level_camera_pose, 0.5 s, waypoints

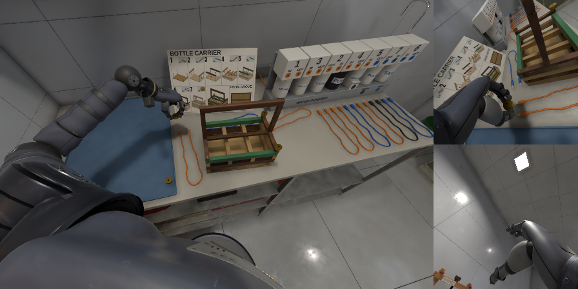R 137 -264 270, 23 2 97, -5 -100 3, 96, tips 15 -12 123, 21 106 124, 4 106 125, -13 107 122, -28 104 102. L -168 491 490, -1 100 0, -84 -1 -54, 19, tips 15 -27 125, 24 -61 126, 7 -61 125, -10 -41 58, -21 -41 53. Base. Head 25 55. Camera 643, 0 82 57, 100 0 0
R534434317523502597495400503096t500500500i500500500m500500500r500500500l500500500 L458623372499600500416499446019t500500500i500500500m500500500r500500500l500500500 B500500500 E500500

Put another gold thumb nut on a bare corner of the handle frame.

R534434318 L484619371500600500407500462004t501491498i499504499m499503500 E501499
